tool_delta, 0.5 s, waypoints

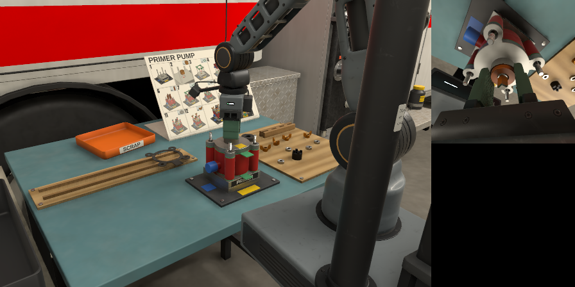R 43 328 850, -1 100 0, 14 0 99, 34. Base. Camera 466, 0 39 92, 100 -1 0

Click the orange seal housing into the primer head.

R500500496500500500466 B500500500
